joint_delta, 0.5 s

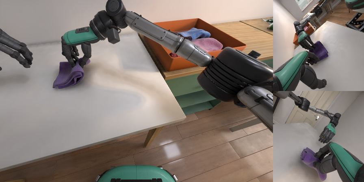R joints 102 3 -71 65 120 -59 -53, 540 220 859, -10 41 -91, -21 88 42, 6, tips 18 32 124, 24 54 126, 5 52 126, -13 47 122, -28 49 109. L joints -29 96 66 91 129 -90 -65, 493 394 890, 0 -1 -100, -23 97 -1, 66, tips 15 -6 124, 21 -88 125, 4 -88 125, -12 -88 121, -27 -88 110. Torso joints 81. Base. Head 0 32. Camera 245 0 1087, 59 0 -80, 0 -100 0

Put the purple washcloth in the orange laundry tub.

R562497509496481480578494t502538482i494477490m500487494r500499500l500501500 L500500500500500500500499t500500500i500500500m500500500l499499500 B500500500
